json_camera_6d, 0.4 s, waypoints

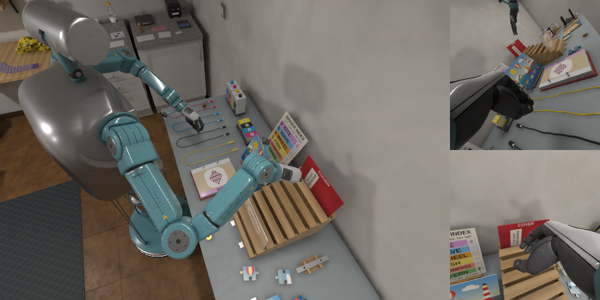R 220 78 798, 13 6 99, 95 29 -14, 26, tips 15 26 124, 21 68 125, 4 67 125. L -142 -107 1194, 31 71 63, -80 -16 58, 0, tips 14 -39 124, 21 -48 125, 4 -49 125. Base. Camera 1020, 1 -59 -80
{"right": {"position": [0.220, 0.078, 0.798], "rotation": [0.295, -0.955, 0.023, 0.947, 0.289, -0.138], "gripper": 0.026, "thumb": [0.015, 0.026, 0.124], "index": [0.021, 0.068, 0.125], "middle": [0.004, 0.067, 0.125]}, "left": {"position": [-0.142, -0.107, 1.194], "rotation": [-0.512, 0.687, -0.516, -0.801, -0.164, 0.576], "gripper": 0.000, "thumb": [0.014, -0.039, 0.124], "index": [0.021, -0.048, 0.125], "middle": [0.004, -0.049, 0.125]}, "base": [0.000, 0.000, 0.000]}

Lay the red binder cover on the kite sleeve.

{"right": {"position": [0.340, 0.097, 0.769], "rotation": [-0.169, -0.979, 0.119, 0.962, -0.190, -0.198], "gripper": 0.026, "thumb": [0.015, 0.026, 0.124], "index": [0.021, 0.068, 0.125], "middle": [0.004, 0.067, 0.125]}, "left": {"position": [-0.141, -0.107, 1.194], "rotation": [-0.512, 0.686, -0.516, -0.801, -0.164, 0.576], "gripper": 0.000, "thumb": [0.014, -0.041, 0.122], "index": [0.022, -0.050, 0.125], "middle": [0.004, -0.049, 0.126]}, "base": [0.000, 0.000, 0.000]}
